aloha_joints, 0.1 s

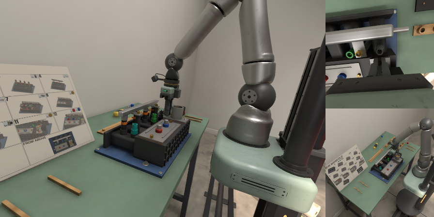R joints 29 11 29 137 -10 33 9, 370 -10 107, 0 0 -100, -2 -100 0, 9. Torso joints 544. Base. Camera 135 655 311, 35 -90 -26, -91 -39 12
[0.508, 0.196, 0.510, 2.393, -0.175, 0.584, 0.165, 0.08, 0.544, 0.000, 0.000, 0.000]

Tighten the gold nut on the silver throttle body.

[0.431, 0.189, 0.422, 2.393, -0.141, 0.582, 0.554, 0.00, 0.544, 0.000, 0.000, 0.000]
